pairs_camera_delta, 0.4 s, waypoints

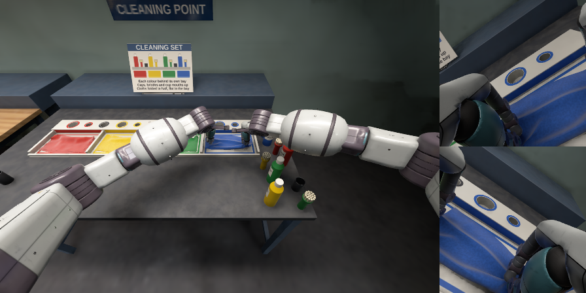R 135 -22 832, 0 68 74, 0 -74 68, 0, tips 20 56 150, 30 67 153, 6 64 152. L -49 -34 845, 0 68 73, 1 73 -68, 0, tips 21 -51 153, 30 -66 155, 6 -64 154. Base. Head 0 46. Camera 634, 0 -70 -72

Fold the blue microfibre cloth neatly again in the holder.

R: position x=+0 y=+0 z=+0 thumb thumb_x=+4 thumb_y=+10 thumb_z=-4 index index_x=-1 index_y=-11 index_z=-5 middle middle_x=+0 middle_y=-1 middle_z=+0 | L: position x=-1 y=-2 z=-4 thumb thumb_x=+1 thumb_y=+2 thumb_z=-1 index index_x=+0 index_y=-1 index_z=+0 middle middle_x=+0 middle_y=-3 middle_z=+0 | base forward=+0 left=+0 turn_left=+0.0 | head pan=+0.1 tilt=+0.0
